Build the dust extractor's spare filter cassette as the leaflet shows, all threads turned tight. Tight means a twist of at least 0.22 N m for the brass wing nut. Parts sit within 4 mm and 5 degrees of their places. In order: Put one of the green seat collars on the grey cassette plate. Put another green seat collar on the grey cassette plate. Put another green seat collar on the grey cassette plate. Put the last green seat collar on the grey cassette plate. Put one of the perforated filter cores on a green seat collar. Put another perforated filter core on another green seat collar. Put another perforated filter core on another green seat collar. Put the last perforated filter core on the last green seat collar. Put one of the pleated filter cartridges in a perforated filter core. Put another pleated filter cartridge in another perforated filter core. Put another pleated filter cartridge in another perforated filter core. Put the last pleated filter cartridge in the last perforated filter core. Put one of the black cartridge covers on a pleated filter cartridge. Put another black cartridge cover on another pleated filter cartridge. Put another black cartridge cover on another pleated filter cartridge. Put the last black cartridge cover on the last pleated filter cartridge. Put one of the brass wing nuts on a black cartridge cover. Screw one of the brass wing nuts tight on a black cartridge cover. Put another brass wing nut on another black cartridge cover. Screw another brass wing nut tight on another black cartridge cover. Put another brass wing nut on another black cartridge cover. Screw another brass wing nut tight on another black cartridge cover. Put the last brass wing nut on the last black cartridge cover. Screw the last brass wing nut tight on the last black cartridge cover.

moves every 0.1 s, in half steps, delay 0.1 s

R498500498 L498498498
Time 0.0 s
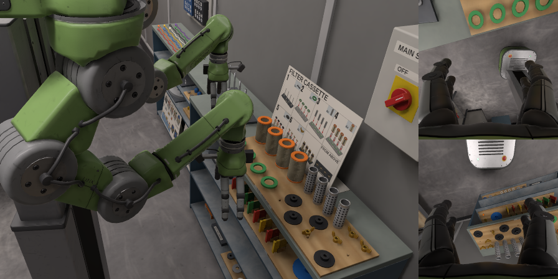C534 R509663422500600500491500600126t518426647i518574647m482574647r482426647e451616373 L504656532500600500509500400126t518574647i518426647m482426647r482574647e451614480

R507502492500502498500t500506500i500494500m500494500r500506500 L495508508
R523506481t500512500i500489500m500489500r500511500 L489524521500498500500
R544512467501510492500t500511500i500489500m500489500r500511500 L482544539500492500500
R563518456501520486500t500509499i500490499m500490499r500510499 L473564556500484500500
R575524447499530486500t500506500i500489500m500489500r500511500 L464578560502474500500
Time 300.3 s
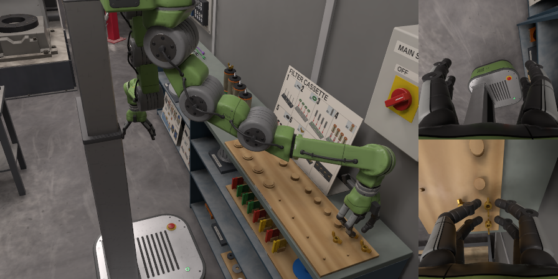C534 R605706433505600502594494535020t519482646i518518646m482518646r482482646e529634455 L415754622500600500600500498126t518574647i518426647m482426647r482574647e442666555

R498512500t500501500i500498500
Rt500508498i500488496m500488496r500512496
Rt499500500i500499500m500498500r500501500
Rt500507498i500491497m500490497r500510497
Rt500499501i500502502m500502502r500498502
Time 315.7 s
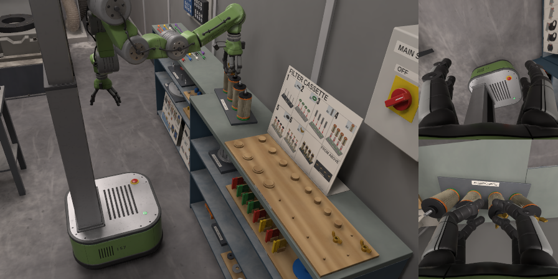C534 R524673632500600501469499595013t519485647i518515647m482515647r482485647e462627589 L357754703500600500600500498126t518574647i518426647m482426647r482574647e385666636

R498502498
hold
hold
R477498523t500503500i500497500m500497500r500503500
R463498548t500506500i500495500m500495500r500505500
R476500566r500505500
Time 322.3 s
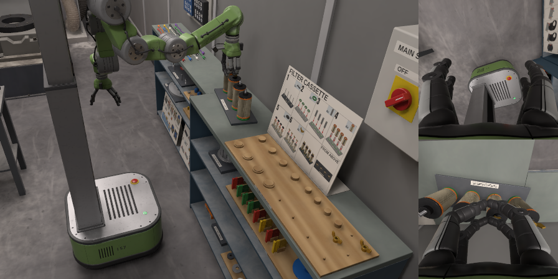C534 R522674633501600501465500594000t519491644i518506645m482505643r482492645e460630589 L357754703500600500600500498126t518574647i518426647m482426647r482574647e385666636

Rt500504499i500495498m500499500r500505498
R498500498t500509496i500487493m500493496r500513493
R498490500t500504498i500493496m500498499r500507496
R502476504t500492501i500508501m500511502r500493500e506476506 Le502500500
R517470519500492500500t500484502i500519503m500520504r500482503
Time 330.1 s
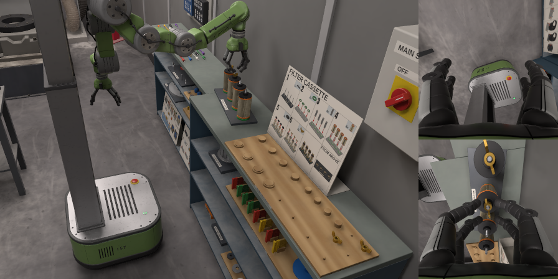C534 R530670640501600500597499526028t518478647i518522646m482522646r482479647e469626596 L357754703500600500600500498126t518574647i518426647m482426647r482574647e385666636

R502460432e498488466 Le500500500
R506478403500498502500e491492448 Le500500500
R505496389e486494439 Le500500500
R507506385e484498439 Le500500500
R507512385498498500500
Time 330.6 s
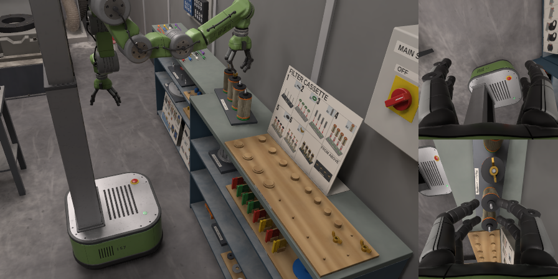C534 R531664621500600501596500526030t518477647i518523646m482523646r482477647e467625586 L357754703500600500600500499126t518574647i518426647m482426647r482574647e385666636

R507514387
R505516387498498502500
R505520385498496502500
R507522387
R507522389
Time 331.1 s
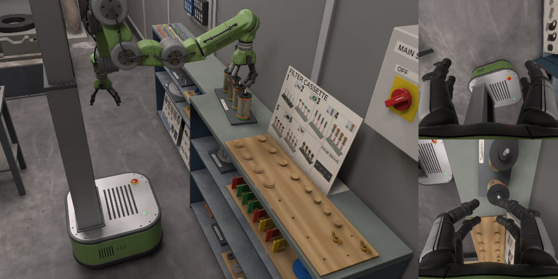C534 R533669589500600500596500529030t518477647i518523646m482523646r482477647e462630569 L357754703500600500600500498126t518574647i518426647m482426647r482574647e385666636

R505522391498498500500
R505522391
R505522391500498500500e497506458
R505524391500498500500e499506458
R505524391498498500500e501506460
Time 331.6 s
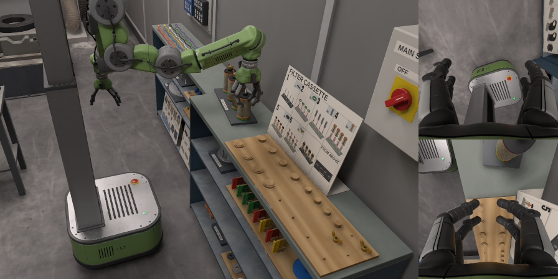C534 R535675561500600501595500531030t518477647i518523646m482523646r482477647e460632557 L357754703500600500600500498126t518574647i518426647m482426647r482574647e385666636

R505524389498498500500e503506460
R505522391e505502460
R505524391498498498500e505500460
R505524393498496498500e507500457
R505524393e513502457 Le500500500
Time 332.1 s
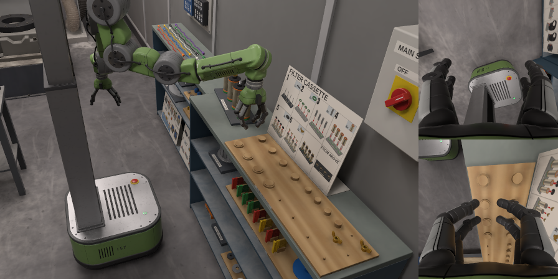C534 R536682532500600500594500533030t518477647i518523646m482523646r482477647e462633547 L357754703500600500600500498126t518574647i518426647m482426647r482574647e385666636

R505528393500498500500
R505530393
R505534393498498498500
R506534399498498498500
R505536414
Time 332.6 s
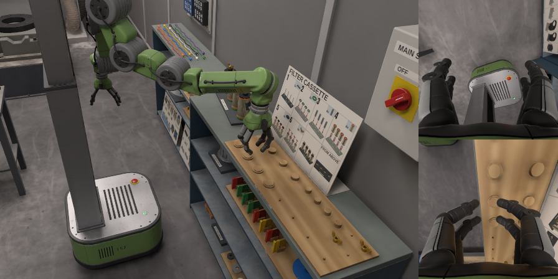C534 R538691505499600500594501535030t518477647i518523646m482523646r482477647e467632534 L357754703500600500600500498126t518574647i518426647m482426647r482574647e385666636

R502536434
R499532460
R501522482
R500512496
hold
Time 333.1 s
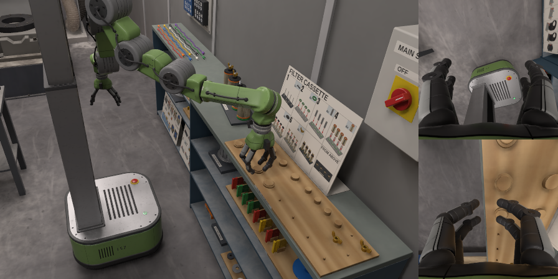C534 R539698494499600500594501535030t518477647i518523646m482523646r482477647e470631528 L357754703500600500600500498126t518574647i518426647m482426647r482574647e385666636

hold
hold
hold
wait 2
R496496502
hold
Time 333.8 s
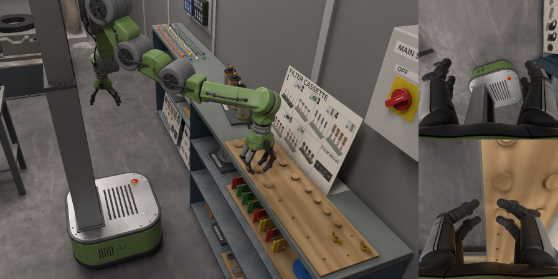C534 R539698495500600500594500535030t518477647i518523646m482523646r482477647e470631529 L357754703500600500600500498126t518574647i518426647m482426647r482574647e385666636

hold
hold
B501498500
R498498502 B503492500
B505482500
B508472500
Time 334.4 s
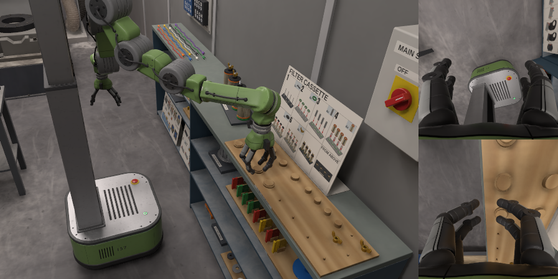C534 R540697494500600499594500535030t518477647i518523646m482523646r482477647e472632526 L359755702501600500600499498126t518574647i518426647m482426647r482574647e387666633

B511463500
B514456500
B516449500
B517444500
B518440500
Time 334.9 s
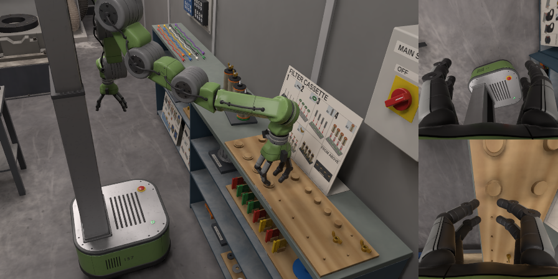C534 R554698476500600500594500535030t518477647i518523646m482523646r482477647e487632507 L373754683500600500600500498126t518574647i518426647m482426647r482574647e402666614

B519438500
B519437500
B518438500
R498498500 B518440500
B517445500
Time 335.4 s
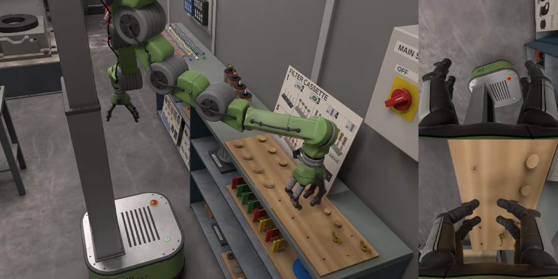C534 R574698448500600500594500535030t518477647i518523646m482523646r482477647e507632480 L393754656500600500600500498126t518574647i518426647m482426647r482574647e422666587

B516450500
B513457500
B511464500
B508473500
B505482500
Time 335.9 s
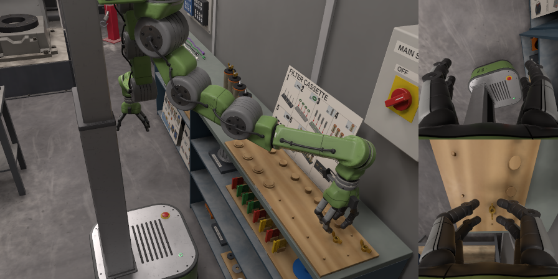C534 R589698429500600500594500535030t518477647i518523646m482523646r482477647e520632463 L408754637500600500600500499126t518574647i518426647m482426647r482574647e435666570

hold
hold
hold
hold
hold
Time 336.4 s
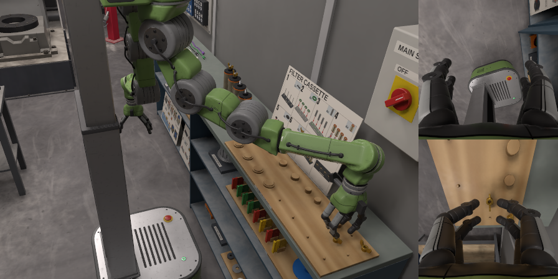C534 R590698427500600500594500535030t518477647i518523646m482523646r482477647e521632461 L409754635500600500600500499126t518574647i518426647m482426647r482574647e436666568

hold
hold
hold
hold
hold
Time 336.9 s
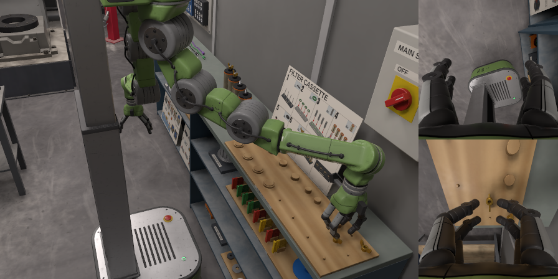C534 R591698427500600500594500535030t518477647i518523646m482523646r482477647e521632461 L409754635500600500600500498126t518574647i518426647m482426647r482574647e437666568

hold
hold
hold
hold
hold
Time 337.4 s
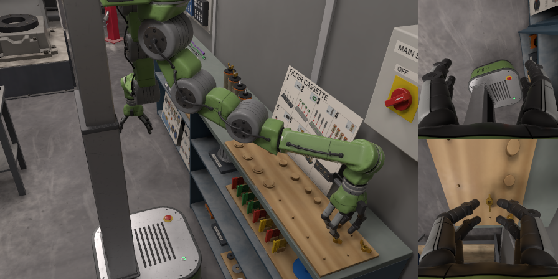C534 R591698427500600500594500535030t518477647i518523646m482523646r482477647e521632461 L409754635500600500600500498126t518574647i518426647m482426647r482574647e436666568

R500510502t500504500i500496500m500496500r500504500
R502524504t500505500m500495500r500505500
R502536504t500505500i500496500r500505500
R500538502t500505500i500496500m500495500r500505500
R498532500i500496500m500495500r500504500
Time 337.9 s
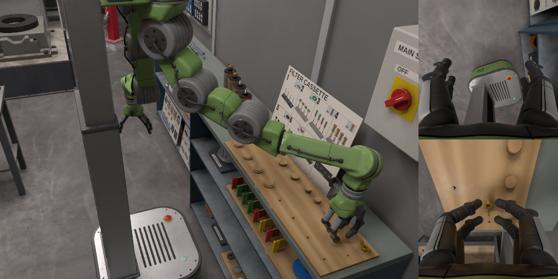C534 R591705427499600500594501535019t518483647i518519646m482518647r482483647e523632460 L409754635500600500600500499126t518574647i518426647m482426647r482574647e436666568

R498522500i500496500
R498508500t500505499i500493498m500493498r500507498
Rt500501500i500499500m500499500r500501500
Rt500499500i500500501
Ri500501501
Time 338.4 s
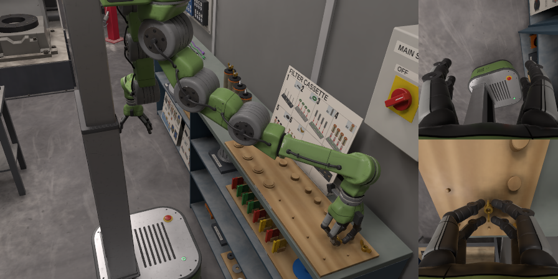C534 R591708427500600500594500535010t518487646i518514646m482512646r482488646e523633460 L409754635500600500600500499126t518574647i518426647m482426647r482574647e436666568

Rt500502500i500499500m500498500r500502500
Rt500504500i500495500m500496500r500505500
Rt500504500m500496500
Rt500504500i500495500m500496500r500505500
Rt500504500i500495500m500496500r500505500
Rt500504500i500495500m500495500r500505500
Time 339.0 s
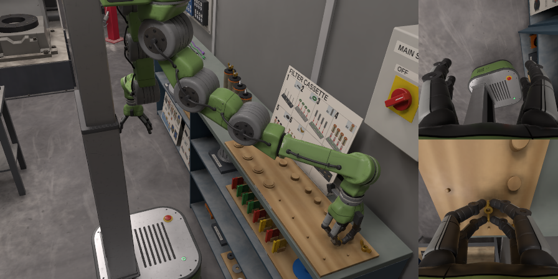C534 R591708427500600500594500535003t518491646i518510647m482510647r482491647e523633460 L409754635500600500600500499126t518574647i518426647m482426647r482574647e436666568

Rt500501500i500497499m500497499r500503499
Rt500505497i500491495m500491495r500509495
Rt500509495i500485492m500485492r500515492
Rt500511494i500484492m500484492r500517491
R498494500i500485493r500516492
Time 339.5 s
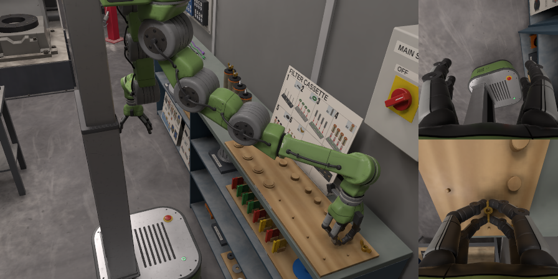C534 R591708427500600500594500535000t518492646i518507646m482508646r482493646e523633460 L409754635500600500600500498126t518574647i518426647m482426647r482574647e436666568

R498476502
R498458504
R495448514500498500500
R490448529500494500500
R485454555500484500500
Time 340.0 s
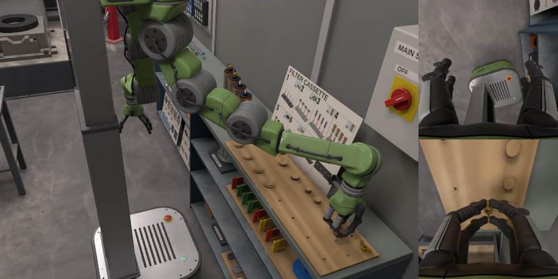C534 R591699430500600500593500536000t518493646i518507646m482508646r482493646e520633462 L409754635500600500600500499126t518574647i518426647m482426647r482574647e436666568

R483460573500474500500
R483468575500466502500
R484474567502462502500
R486478561502460502500
R486480557500460502500
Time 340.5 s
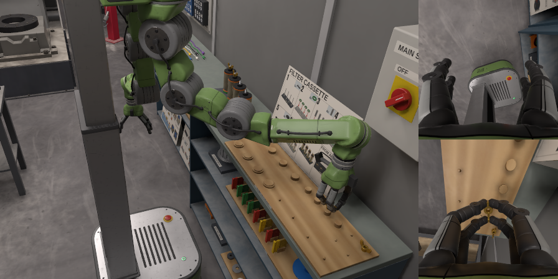C534 R587691447501600500579500562000t518493646i518507646m482508646r482493646e514636472 L409754635500600500600500498126t518574647i518426647m482426647r482574647e436666568

R486480557500460502500
R486480559502460502500
R486480557500462500500
R486480557500462500500
R486480557500462502500
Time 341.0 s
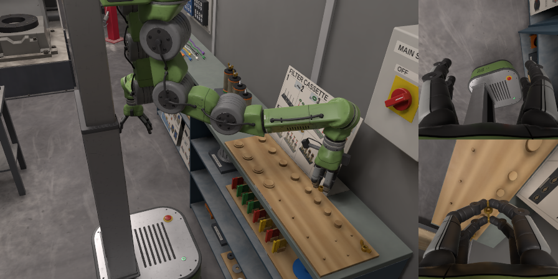C534 R584687461501600499555500583000t518493646i518507646m482508646r482493646e510636477 L409754635500600500600500498126t518574647i518426647m482426647r482574647e436666568

R486480557502462502500e485484521 Le500500500
R486482557502460500500
R486482557500460500500
R486482557500462500500
R486482557500462502500
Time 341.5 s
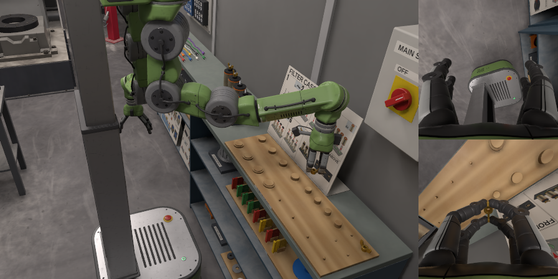C534 R581682475501600499523500597000t518493646i518507646m482508646r482493646e506634483 L409754635500600500600500498126t518574647i518426647m482426647r482574647e436666568

R486482557500462502500
R485482555502462500500
R486482557502462500500
R486480557500462500500
R486482557500462500500
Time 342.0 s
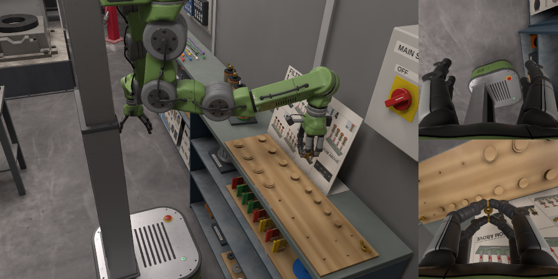C534 R578677490500600500489500599000t518493646i518507646m482508646r482493646e502632488 L409754635500600500600500498126t518574647i518426647m482426647r482574647e436666568

R486482557500462500500
R485484555500460502500
R487482555502462502500
R486482557502462500500
R486482557502462500500
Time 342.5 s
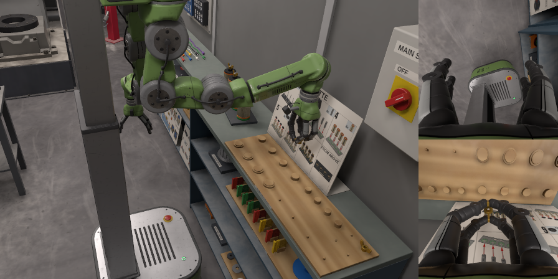C534 R574673507500600500452500588000t518493646i518507646m482508646r482493646e500628494 L409754635500600500600500498126t518574647i518426647m482426647r482574647e436666568

R486482557500460500500
R486482557500462500500
R484480559500462500500
R484480563502464500500
R484478569502468500500
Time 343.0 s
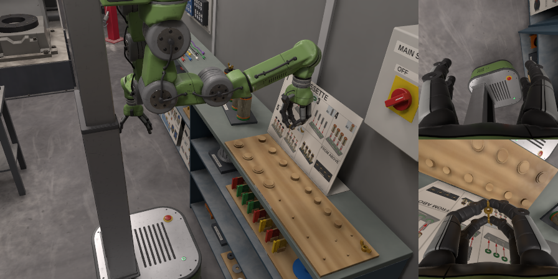C534 R571668523500600500425500566000t518493646i518507646m482508646r482493646e500624499 L409754635500600500600500499126t518574647i518426647m482426647r482574647e436666568

R482478569500478500500
R485482553500488500500
R490490533
R495494512
R498498502
